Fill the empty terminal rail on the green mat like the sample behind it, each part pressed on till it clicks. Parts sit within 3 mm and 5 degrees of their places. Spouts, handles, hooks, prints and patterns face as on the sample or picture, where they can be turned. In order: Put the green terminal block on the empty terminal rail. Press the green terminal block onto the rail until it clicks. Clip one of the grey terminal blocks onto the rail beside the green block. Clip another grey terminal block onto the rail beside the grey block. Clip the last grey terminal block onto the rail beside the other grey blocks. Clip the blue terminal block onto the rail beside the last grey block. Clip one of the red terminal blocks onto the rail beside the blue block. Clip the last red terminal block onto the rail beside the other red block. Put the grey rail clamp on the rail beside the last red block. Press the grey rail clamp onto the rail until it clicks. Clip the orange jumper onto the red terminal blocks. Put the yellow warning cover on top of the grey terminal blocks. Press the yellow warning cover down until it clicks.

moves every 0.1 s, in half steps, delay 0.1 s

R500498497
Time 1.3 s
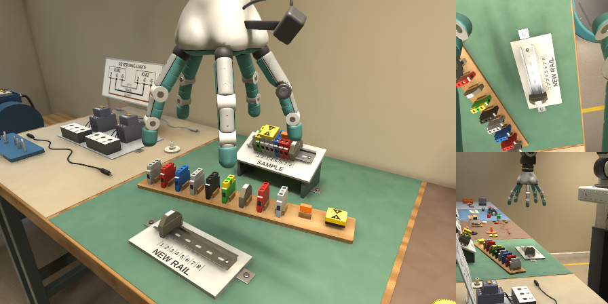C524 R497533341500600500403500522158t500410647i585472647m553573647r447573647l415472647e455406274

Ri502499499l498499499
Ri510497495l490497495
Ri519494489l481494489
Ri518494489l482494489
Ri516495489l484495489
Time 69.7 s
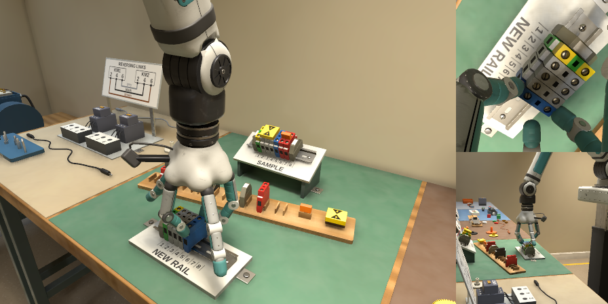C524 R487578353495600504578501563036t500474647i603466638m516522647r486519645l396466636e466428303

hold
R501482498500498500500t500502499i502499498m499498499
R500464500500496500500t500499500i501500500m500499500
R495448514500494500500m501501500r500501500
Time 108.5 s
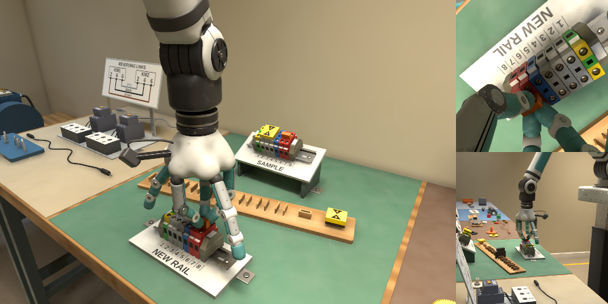C524 R489575352501600499562500578004t500490645i595469642m505508646r494508646l405469642e465427303

R501522498
R501526498i497501502m481472473l503501502
R501528498500500500500
R501530498
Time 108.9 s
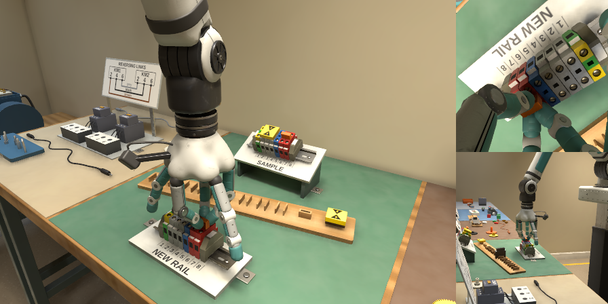C524 R489576352501600499562500578003t500490645i590471645m504508646r494508645l409470645e465428303

hold
R501528498
R502520497
R502512497t500526479m485478481r515480482l499500499
R501504498t500510494m494492495r505493495l499500500
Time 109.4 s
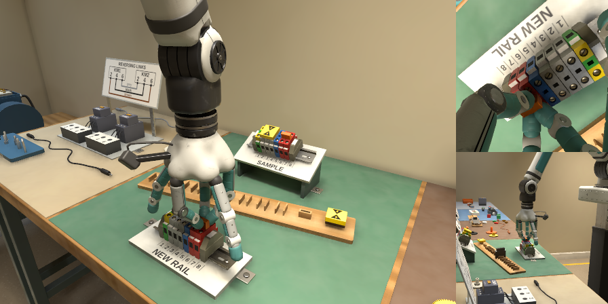C524 R489576352501600499562500578003t500490645i590471645m505508646r494508645l409470645e465427303

R501500498t500500499m499500500r500500501l499500500
R500496497t500500499m500501500r500501500l501500500
R501496496
Rt500501499m500500499r500500499
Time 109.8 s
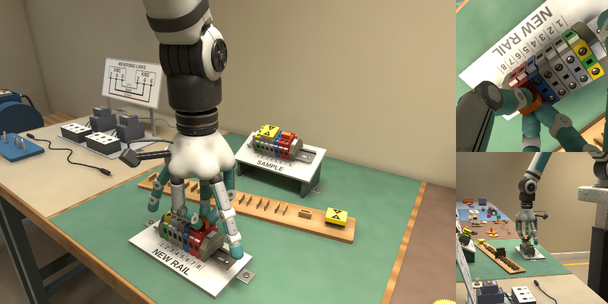C524 R489575352501600499562500578008t500487646i590471645m506510647r492510646l410471645e464427303

Rt500499499m501502499r499501499
hold
Rt500499499
R501494498t500499500i502499499m501501500r500501500l498499500
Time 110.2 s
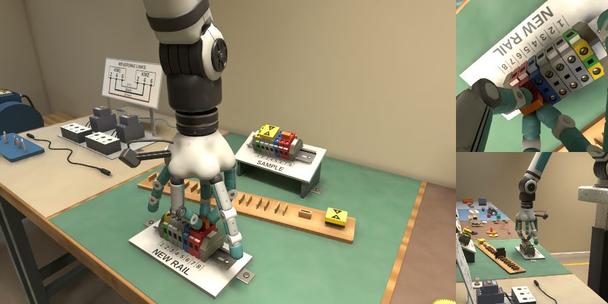C524 R489575352501600499562500578011t500486645i590471645m507511646r491511646l409470645e464427303

R501480498500498500500t500494501i512496493m504505500r497505500l489497494
R504464501500496500500t500490502i513496492m507508501r495508501l487496492
R525448506500494500500t500488502i515495490m508510501r493510501
R551442511500492500500t500488501i512496491m508510501r493510501l491497493
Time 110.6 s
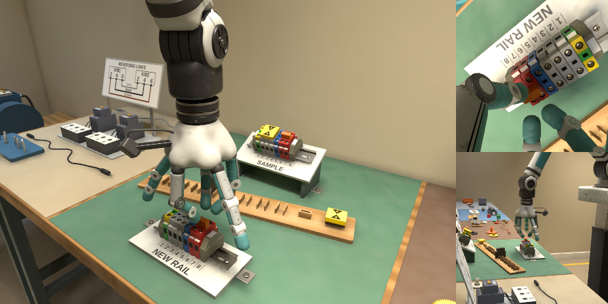C524 R491568353501600499560500580029t500476646i603467637m513518647r487518646l397467638e464423299

R579456519500490500500i509497493m506508500r494508500l493498494
R599478526500490500500i506498495l493498494
R607498529500490500500t500498500r498503500l494498495
R607510529502492501500
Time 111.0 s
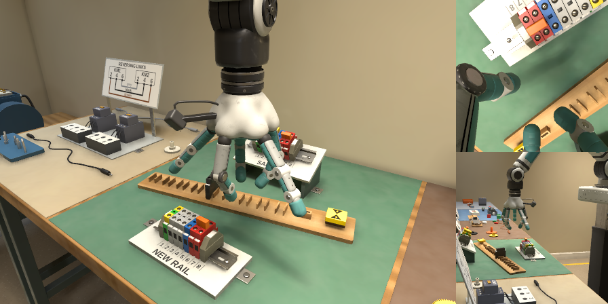C524 R511562358501600499554500584047t500468647i612464630m518526647r481525646l389464631e472427299

R605522527500492500500
R604530526501490498500
R601538527501490498500
R598542525501490498500
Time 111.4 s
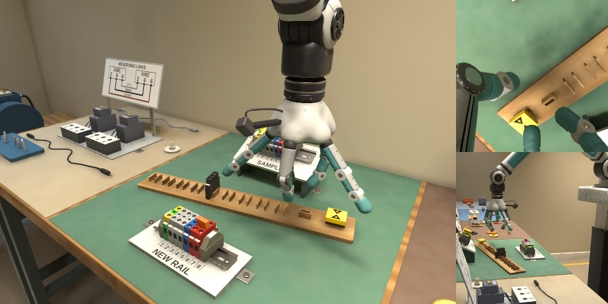C524 R531568364500600499549501587048t500468647i613463629m518526647r481526646l388464630e481437302

R583544521501490498500
R569542517501492498500
R548532512501494498500
R530522506501494498500
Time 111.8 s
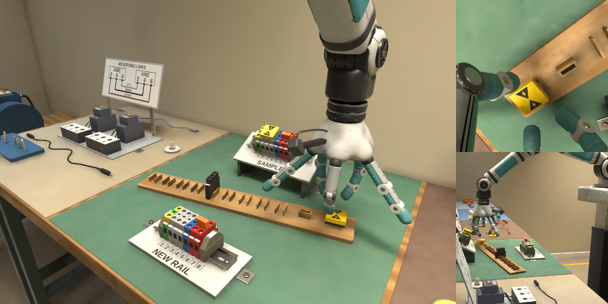C524 R549578368500600499543501590048t500468647i613463629m518526647r481526646l388464630e492458306

R512510504
hold
hold
hold
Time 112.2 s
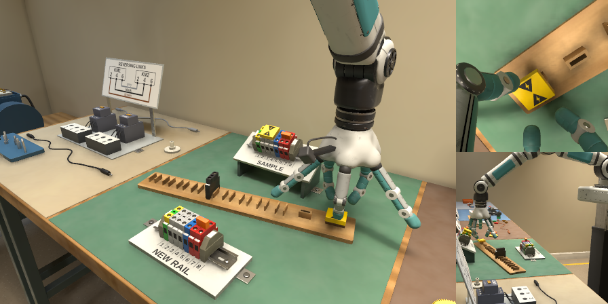C524 R551579369501600500541500591048t500468647i613463629m518526647r481526646l388464630e493460306

hold
hold
hold
R496498499
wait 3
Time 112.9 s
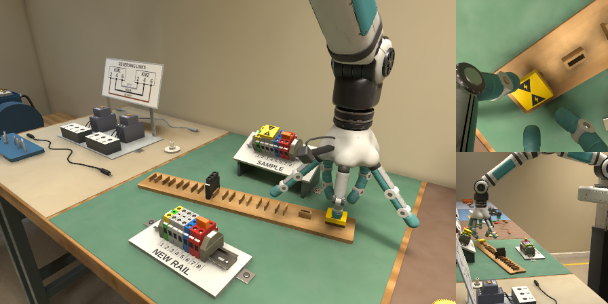C524 R550579369501600500541500591048t500468647i613463629m518526647r481526646l388464630e493460306

R497512498
R497524498
R497526498
R498518499
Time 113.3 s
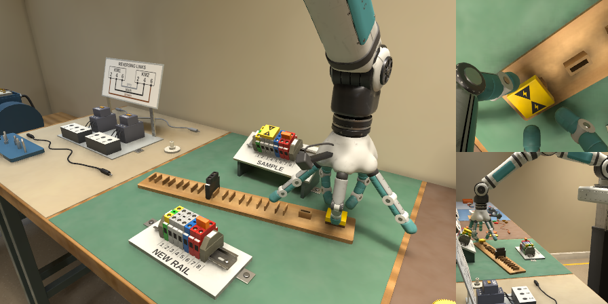C524 R550583369501600499541500591048t500468647i613463629m518526647r481526646l388464630e493462307

R498510499502502501500
hold
R500498497500500500500
Rt500502500m499498500r501499500
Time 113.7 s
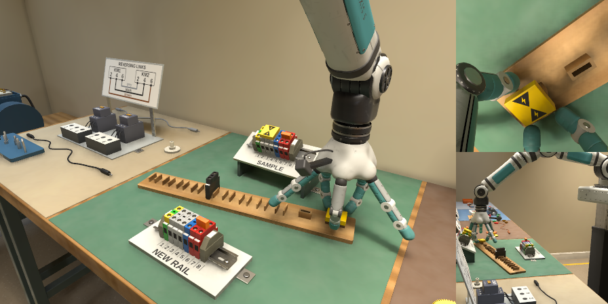C524 R550585369500600500542500591048t500468647i613463629m518526647r481526646l388464630e494464307

Rt500505500m497496500r503497500
Rt500505500
Rt500505500m497496500r502496500
Rt500505500m497496500r502496500
Rt500505500m497496500r502496500
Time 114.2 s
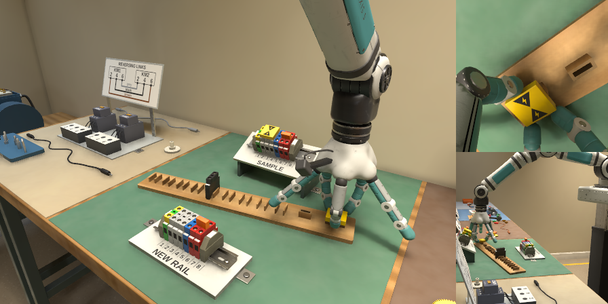C524 R550585369500600500542500591038t500474647i613463629m516522647r484522646l388464630e494464307

Rt500502499m499499499r501500500
Rt500504498i498500501m498497498r502498499l501500501
R498498499i496501503l503501503
R498490499500502500500t500505498i496501504m498495498r502496498l504501503
R497478498i494502505l504501503
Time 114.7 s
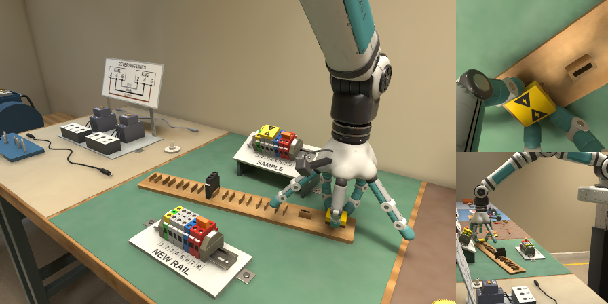C524 R550585369500600500542500591036t500475647i610464632m515521647r485522647l390464631e494464307

R492460497500504500500
R485446497500506500500m498496499r501497499l505502504
R463436494500506500500i496501503l505502504
R442430489500506500500
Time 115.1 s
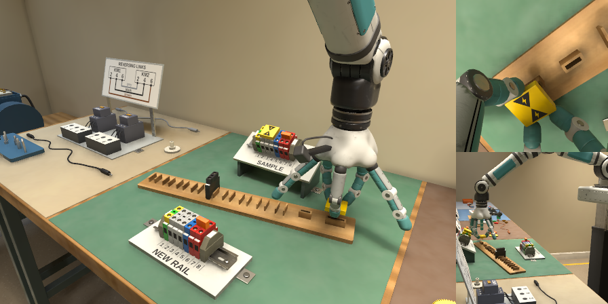C524 R549578369500600500544500590035t500475647i605466636m515521647r485521646l394465634e492458306

R422432486500506500500
R408442484500506500500
R399454483500506500500
R395462483500506500500
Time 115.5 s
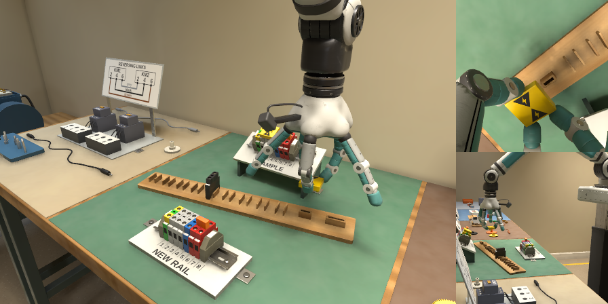C524 R530563366501600500549499587035t500475647i602466638m515521647r485521646l397467638e479435302

R393472481499506502500
R391480482499506502500
R391490482499508502500
R391500482
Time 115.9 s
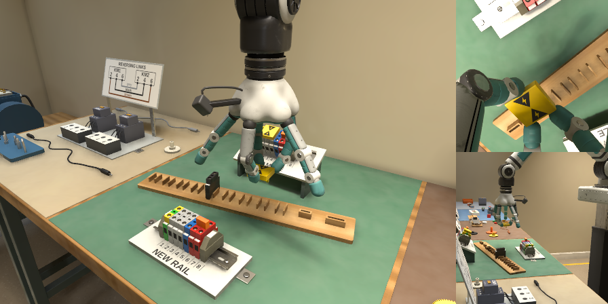C524 R510558363501600500552500585035t500475647i602467638m515521647r485521646l397467638e470426299

R393516481500506500500
R401532482500506500500
R424548486500506503500
R452554491500506503500
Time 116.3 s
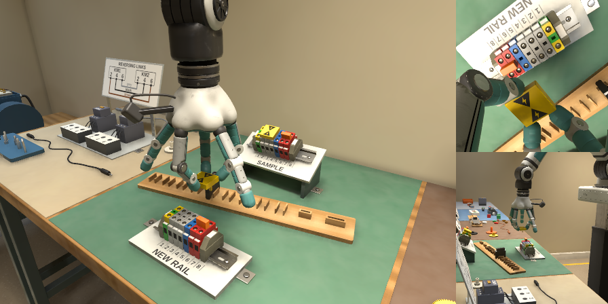C524 R487562359502600500556499583035t500475647i602466638m515521647r485521646l398467638e460421299

R479548495499506502500
R493532495
R501516496502502501500
hold
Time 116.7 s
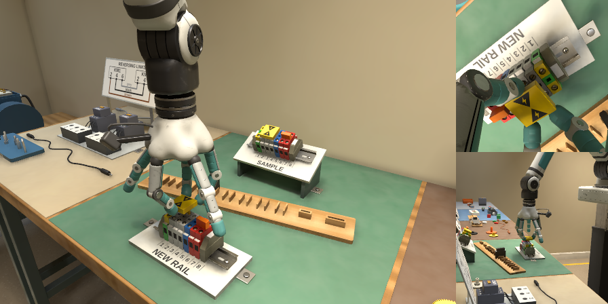C524 R480572359501600499560500580035t500475647i602466638m515521647r485521646l398467638e459426304

hold
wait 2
Rm498495498r500497499l501500501
R503498500
hold
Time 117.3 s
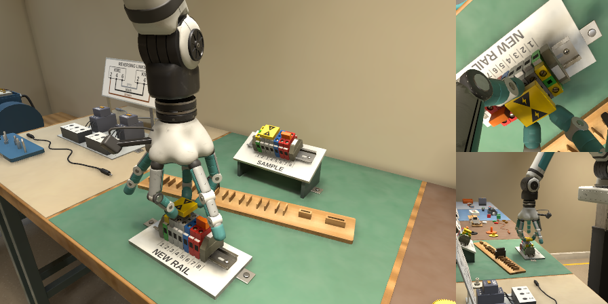C524 R481573358500600500560500580035t500475647i602466638m515521647r485521646l398467638e459426304

R502498497l499500499
hold
hold
R500502497498500499500l501500500
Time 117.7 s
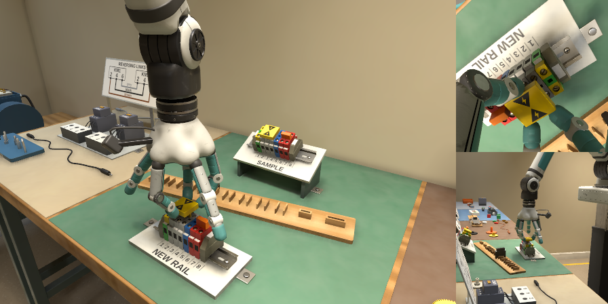C524 R481572358500600500560500580035t500475647i602466638m515521647r484521646l398467638e460426304

R498504499
R500504500
R501504498
R501506498
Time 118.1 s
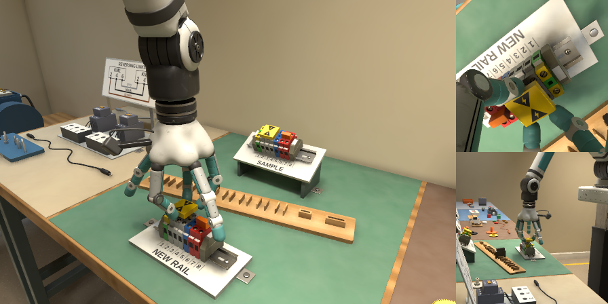C524 R481574358501600499560500580035t500475647i602466638m515521647r484521646l399467638e460427305

R501508498
hold
hold
hold
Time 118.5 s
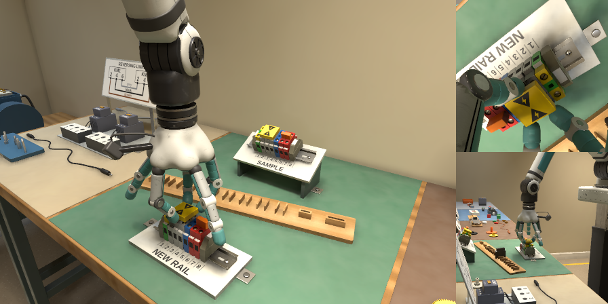C524 R481575358501600499560500580035t500475647i602466638m515521647r484521646l399467638e460428306

R500502497
R500506497t500504499m499497499
Rt500501500m500499500r500499500
R501500498t500500499m500501500r500501500
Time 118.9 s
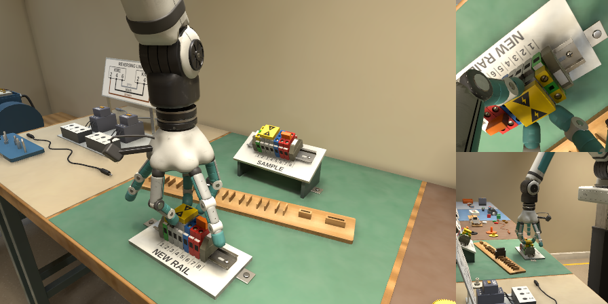C524 R481576358501600499560500580036t500474648i602466638m515521647r484521646l399467638e460428306

Rt500499500m501501500
Rr499501500
Rt500499500m501501500r499501500
Rt500497500m502502500r498502500
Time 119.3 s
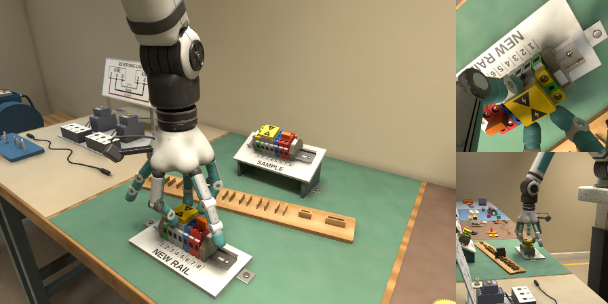C524 R481576358501600499560500580038t500473648i602466638m515522647r484522647l399467638e460428306

hold
Ri504499497r499501500l496499497
Rt500500499i507498494r500499500l492498495
R501496498i509498493r501499500l491497493
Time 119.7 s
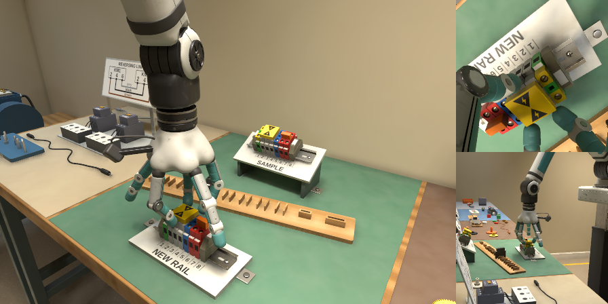C524 R481576358501600499560500580043t500470647i603466637m517524647r482524647l397466637e460428306

R501484498i507498494l494498495
R503472500l497499497
R510470507i502499498l498499498
R517478517
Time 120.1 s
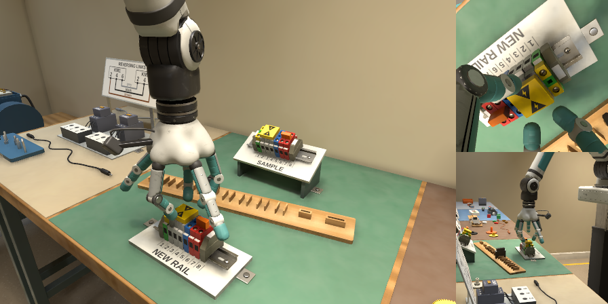C524 R482572359501600499560500580042t500471647i611464630m517524647r483523647l391465633e460426304

R521494522502500501500i501500499l496499496
R519510521i501500499
R511516512
R503518502
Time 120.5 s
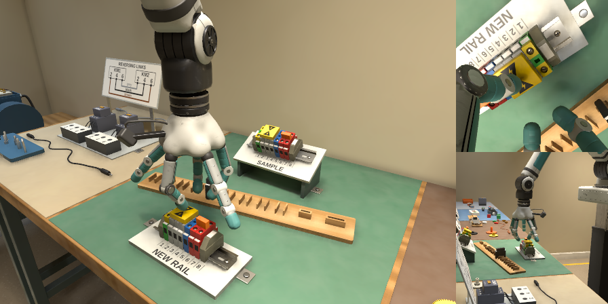C524 R485573364500600500560500580042t500471647i612464629m517524647r483523647l391465633e462429306

R500516497
R500518497
R501522498
R503526500t500498502
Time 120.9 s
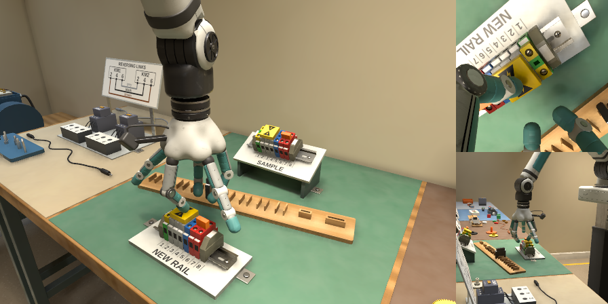C524 R485574363500600499560501580041t500472645i613464629m517524647r483523647l391465633e462430307

R503526500t500498503
R504526501
R503526502t500497504
Rt500496504
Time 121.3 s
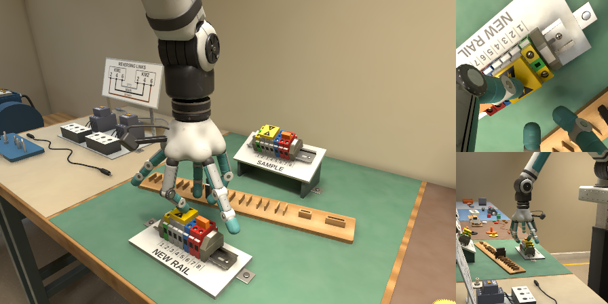C524 R485574363499600498560503580040t500473644i613464629m517524647r483523647l391465633e462431308

R503518502t500496504
R504510501t500495505
R503502500
R501494498
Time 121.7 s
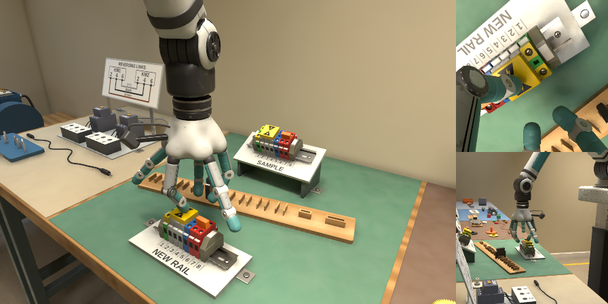C524 R485573364499600498560502580042t500471648i613464629m517524647r483523647l391465633e462430307

R500488497t500497502
R501484496
R501482496t500501498
R500486497t500502497
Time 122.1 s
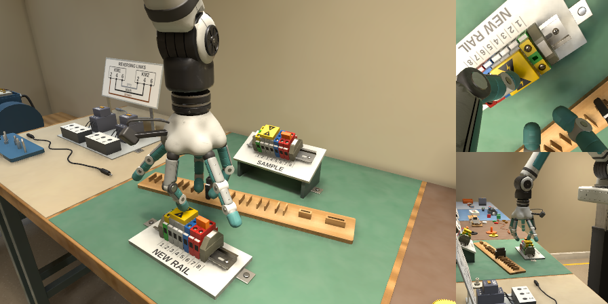C524 R485571364500600499560500580043t500468650i613464629m517524647r483523647l391465633e461429306

Rt500502497
Rt500501499
hold
hold
R497486490t500497500m502502499r498503500
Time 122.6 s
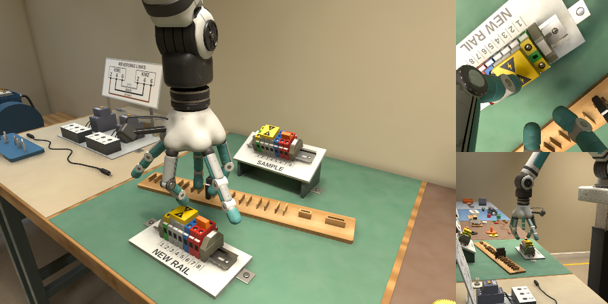C524 R485570364500600500560500580042t500471647i613464629m517524647r483523647l391465633e461427305

R490470483t500493500m504505499r496506500
R482452473t500491500m506508500r494508500
R474442464t500490500m507509500r493509500
R472434460t500489500m507509500r493510500
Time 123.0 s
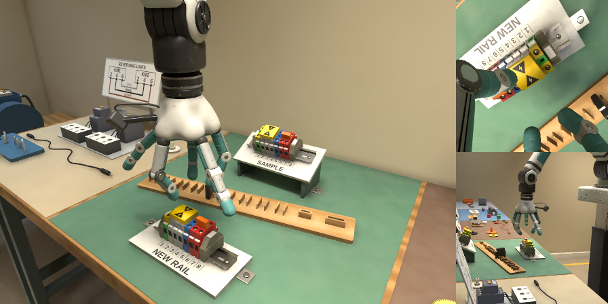C524 R481561359501600500560500580060t500461647i613464629m522531647r478531647l391465633e457420298

R473432459t500491500m506508500r494508500
R476438464
R481450472
R486464478
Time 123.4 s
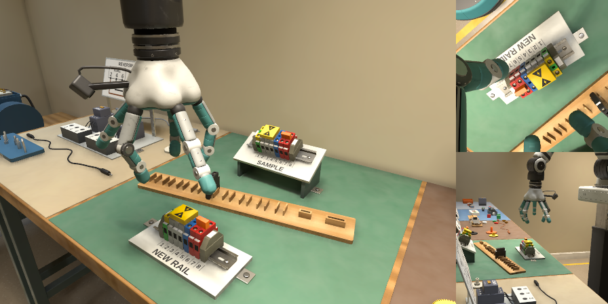C524 R476548351501600500560499580079t500452647i613464629m528538647r472538647l391465633e452411286

R491476484
R496488492
R498496496
R501498498
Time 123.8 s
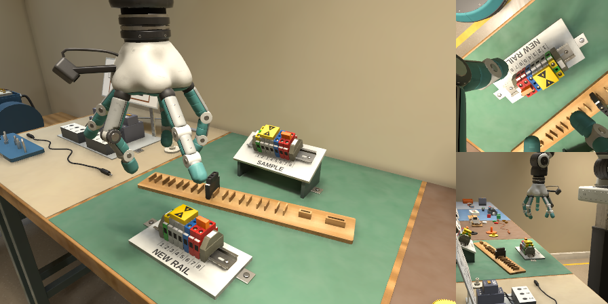C524 R475545350500600500560500580079t500452647i613464629m528539647r472538647l391465633e450409283

hold
hold
hold
hold
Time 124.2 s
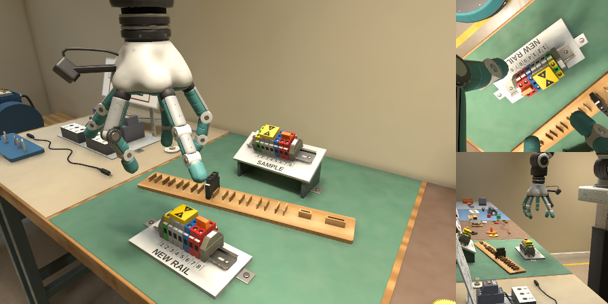C524 R475545350500600500560500580079t500452647i613464629m528539647r472538647l391465633e450409283

hold
hold
hold
hold
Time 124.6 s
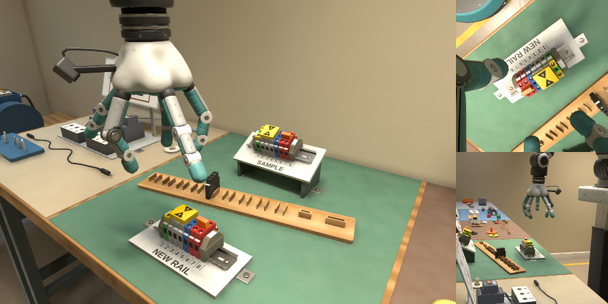C524 R475545350500600500560500580079t500452647i613464629m528539647r472538647l391465633e450409283

done
